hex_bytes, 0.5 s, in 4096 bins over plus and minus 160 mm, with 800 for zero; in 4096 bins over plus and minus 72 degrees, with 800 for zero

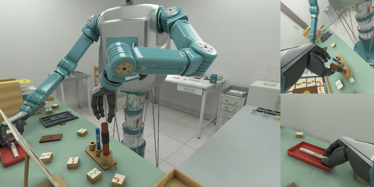R -536 394 578, 23 85 -48, -70 -20 -69, 8, tips 16 35 125, 21 57 125, 4 59 126. L -118 227 488, -1 100 -1, 75 0 -66, 33, tips 16 -23 124, 24 -71 125, 7 -71 126. Base. Camera 417, 0 28 96, 100 -1 0

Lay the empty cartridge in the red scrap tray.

83881C79D800800800D807FB76082780A8818237FD85F81B9A1B1B6B67956E082BA87800800800800800800800800800800800800
